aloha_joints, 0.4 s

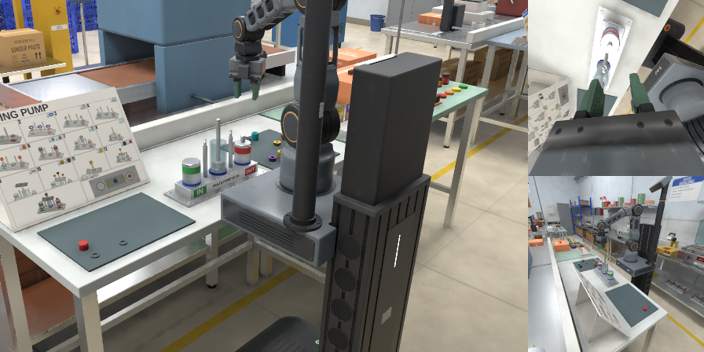R joints 16 -7 126 0 61 45, 358 -86 261, 0 1 -100, -88 -48 0, 42. Torso joints 510. Base. Camera -704 1056 730, 59 -69 -43, -75 -66 4
[0.285, -0.115, 2.200, 0.006, 1.060, 0.785, 0.44, 0.510, 0.000, 0.000, 0.000]

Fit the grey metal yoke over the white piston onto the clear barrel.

[0.607, 0.094, 2.230, -0.003, 0.815, 0.737, 0.70, 0.510, 0.000, 0.000, 0.000]
